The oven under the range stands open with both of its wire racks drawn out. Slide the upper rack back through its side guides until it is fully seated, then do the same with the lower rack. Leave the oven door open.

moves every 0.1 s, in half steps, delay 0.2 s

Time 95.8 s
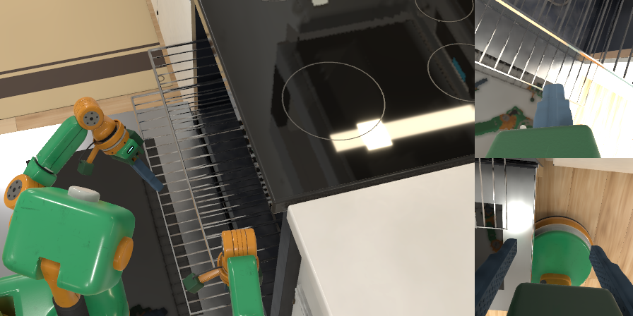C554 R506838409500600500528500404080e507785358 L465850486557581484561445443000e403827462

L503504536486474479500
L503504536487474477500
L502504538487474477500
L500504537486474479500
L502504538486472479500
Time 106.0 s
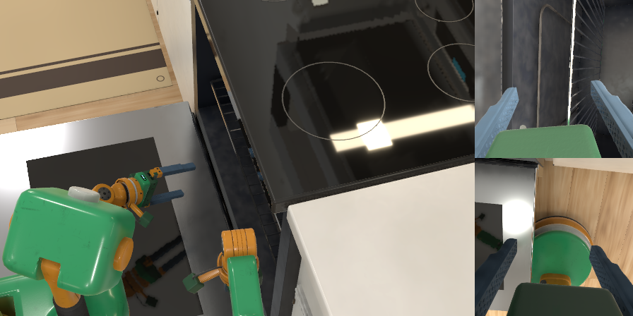C554 R506838409500600500528500404080e507786358 L476889517576540551534408522080e419855438

hold
hold
hold
hold
hold
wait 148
done
